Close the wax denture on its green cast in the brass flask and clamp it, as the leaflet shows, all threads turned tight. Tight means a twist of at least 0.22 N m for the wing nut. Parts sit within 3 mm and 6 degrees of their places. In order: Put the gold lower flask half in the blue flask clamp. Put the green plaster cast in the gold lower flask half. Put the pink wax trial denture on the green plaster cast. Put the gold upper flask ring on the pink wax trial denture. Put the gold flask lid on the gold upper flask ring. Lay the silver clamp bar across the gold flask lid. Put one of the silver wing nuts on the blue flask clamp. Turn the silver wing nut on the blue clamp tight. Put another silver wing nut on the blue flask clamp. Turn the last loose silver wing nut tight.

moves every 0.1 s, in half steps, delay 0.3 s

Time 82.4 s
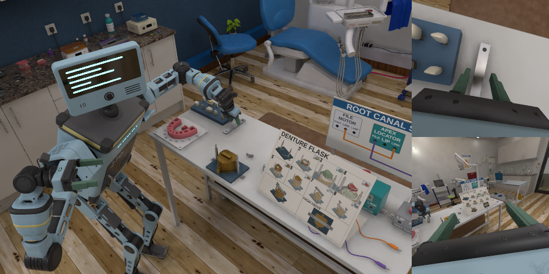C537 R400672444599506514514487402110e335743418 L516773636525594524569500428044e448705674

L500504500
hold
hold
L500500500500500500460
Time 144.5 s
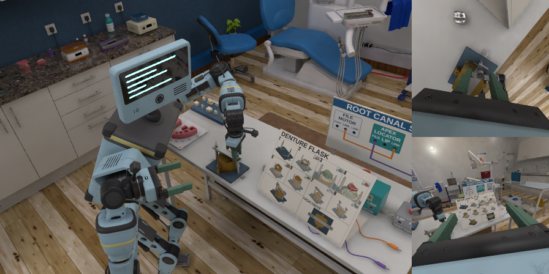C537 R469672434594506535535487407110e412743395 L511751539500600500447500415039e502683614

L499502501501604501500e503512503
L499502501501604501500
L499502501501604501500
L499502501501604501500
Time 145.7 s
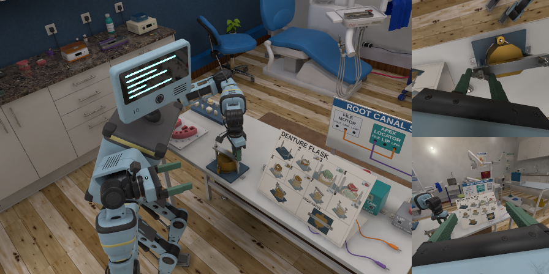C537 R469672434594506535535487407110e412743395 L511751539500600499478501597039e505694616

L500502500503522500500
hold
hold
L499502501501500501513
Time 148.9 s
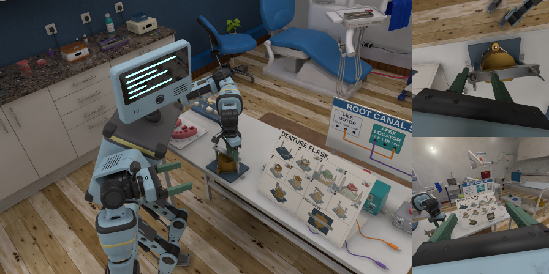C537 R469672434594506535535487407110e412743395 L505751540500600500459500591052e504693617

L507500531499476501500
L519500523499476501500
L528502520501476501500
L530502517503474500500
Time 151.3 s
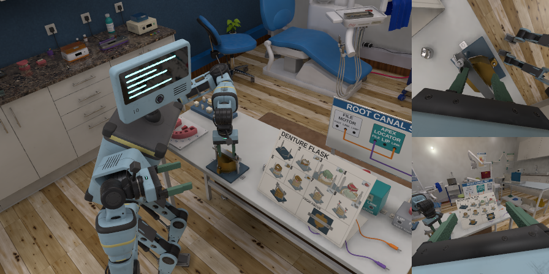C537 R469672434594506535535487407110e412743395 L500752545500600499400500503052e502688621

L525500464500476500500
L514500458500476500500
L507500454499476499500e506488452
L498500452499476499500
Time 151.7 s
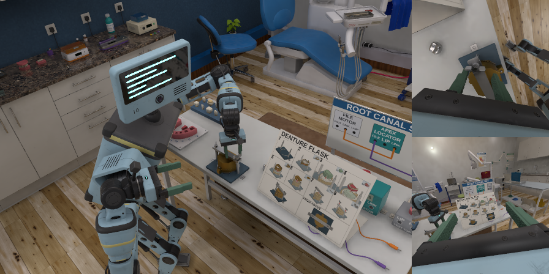C537 R469672434594506535535487407110e412743395 L508752541499600499401499484052e503689619

L484500461499476499500
L471500473499476499500
L464500489500476500500
L465500503500476500500
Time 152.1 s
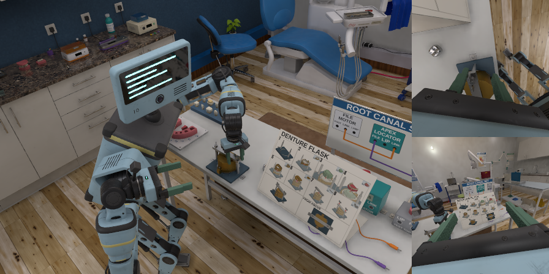C537 R469672434594506535535487407110e412743395 L509752532500600499406499466052e504687609

L471500514500476500500
L481500523500476500500
L487500529499476501500
L493500534500474500500
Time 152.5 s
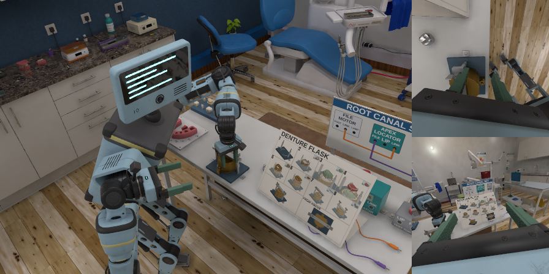C537 R469672434594506535535487407110e412743395 L502752530500600499414500449052e504685606

L510502534500474500500
L527502527500476500500
L539500514501476501500
L545500501501476501500
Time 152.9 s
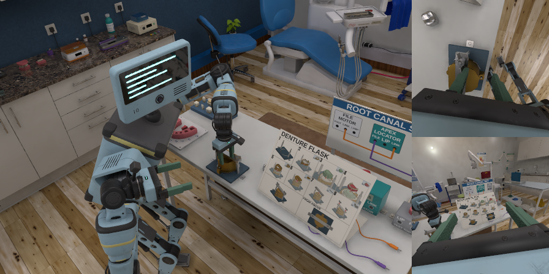C537 R469672434594506535535487407110e412743395 L499752536500600499425500434052e503684612

L543500485500476500500
L536500481499476499500
L521500498500486497500e498492496
L506500517
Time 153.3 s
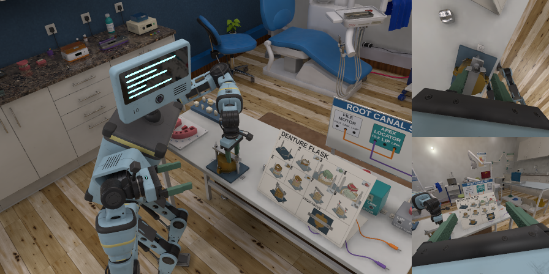C537 R469672434594506535535487407110e412743395 L508752538499600499438499421052e503685615

L499500516500500500500
hold
L500500500
hold
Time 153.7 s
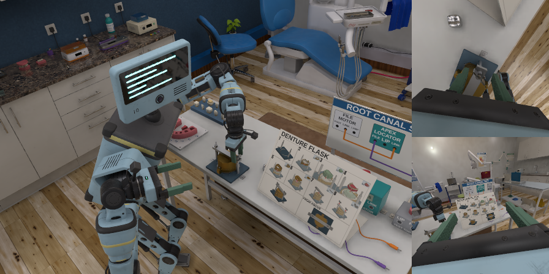C537 R469672434594506535535487407110e412743395 L511752539500600499445500416052e503684614

L500500500500500500467
hold
hold
hold
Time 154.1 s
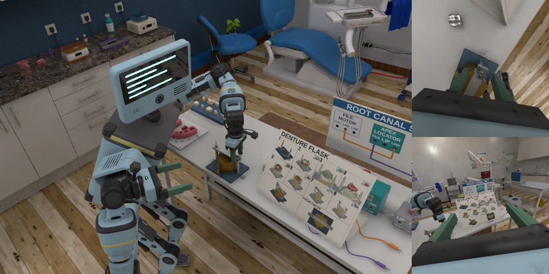C537 R469672434594506535535487407110e412743395 L511752539500600499445499416052e502684614

hold
L500500500500500500497
hold
hold
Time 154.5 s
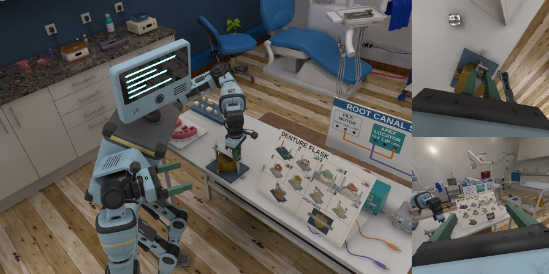C537 R469672434594506535535487407110e412743395 L511752539500600499445499416019e502684614

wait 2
L500500500500508500500
L500500500500546500503
L500500500501586499500
L500500500501604499500
L499500501501606501497e503512503
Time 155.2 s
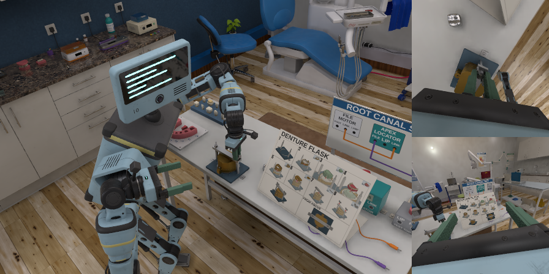C537 R469672434594506535535487407110e412743395 L511752539500600499444499417017e503684614

L499500501501606501500
L500500500500608500500
L500500500500608500500
L500500500500604500500e501508501
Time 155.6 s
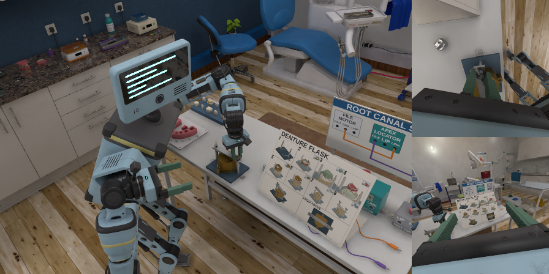C537 R469672434594506535535487407110e412743395 L511752539500600499403500474018e504688615

L500500500501586499500
L500500500501564499500
L500500500501546501500
L500500500501534501500
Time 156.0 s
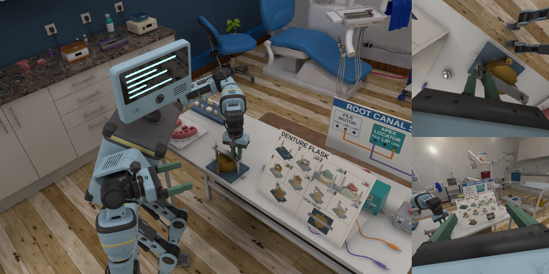C537 R469672434594506535535487407110e412743395 L511752539500600499414501552017e504691616

L500500500500530500500
L500500500500530500500
L500500500500528500500
L500500500500528500500
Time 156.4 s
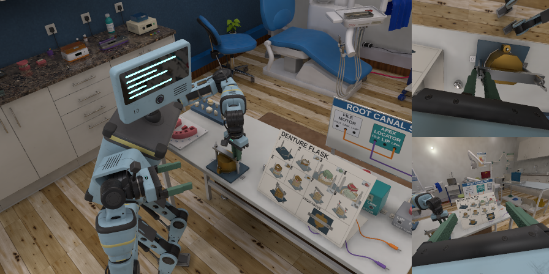C537 R469672434594506535535487407110e412743395 L511752539500600500440500580017e505693615

L500500500500530500500
L500500500500530500500
L500500500500528500500
L500500500500528500500
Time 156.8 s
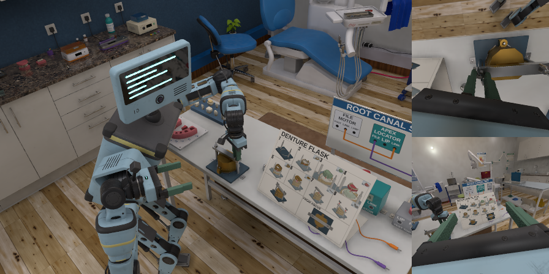C537 R469672434594506535535487407110e412743395 L511752539500600499459501591018e505694616

L500500500500522500500e499494501
L500500500500514500500
L499500499500512500491
L499500499500512500491
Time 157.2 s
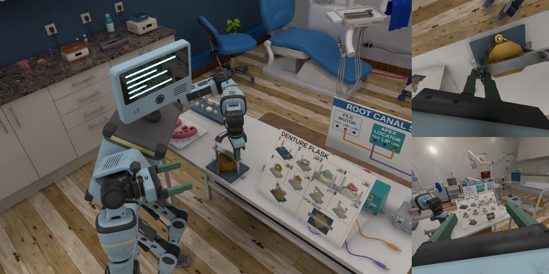C537 R469672434594506535535487407110e412743395 L511752539500600499479501598019e505695616

L499500499500512500491
L499500501500510500500
hold
hold
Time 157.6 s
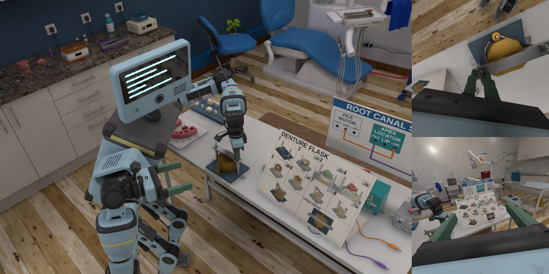C537 R469672434594506535535487407110e412743395 L511752539500600499488501599016e505694616

L499468501500500500540
L493434505500500500540
L478418512500500500540
L461422524500500500535
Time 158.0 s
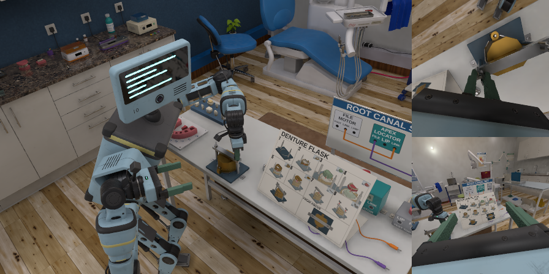C537 R469672434594506535535487407110e412743395 L511752539500600499491501600016e505694616

L449438535e479464535
L442458539e478470539
L446474535
L456484527
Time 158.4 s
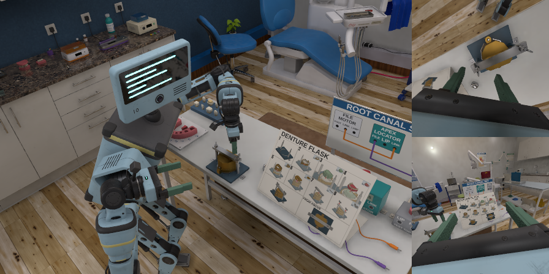C537 R469672434594506535535487407110e412743395 L507736542500600499491501600074e502687619

L475492515
hold
L500502500
hold
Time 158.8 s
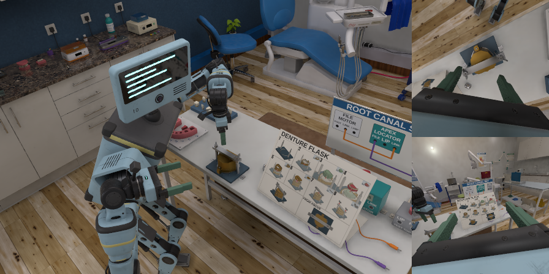C537 R469672434594506535535487407110e412743395 L495729549501600499491501600080e498682626

hold
hold
hold
hold
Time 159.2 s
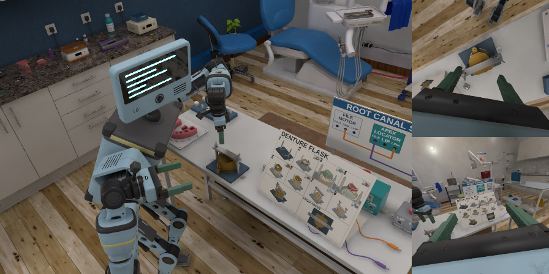C537 R469672434594506535535487407110e412743395 L495729550500600499491501600080e498682627

hold
hold
hold
hold
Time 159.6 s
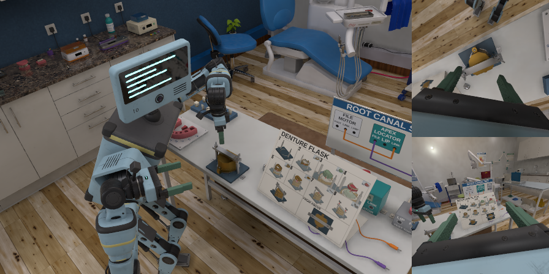C537 R469672434594506535535487407110e412743395 L495729550500600499491501600080e498682627

hold
hold
hold
hold
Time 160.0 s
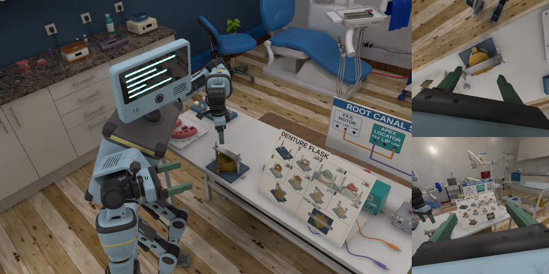C537 R469672434594506535535487407110e412743395 L495729550500600499491501600080e498682627

done
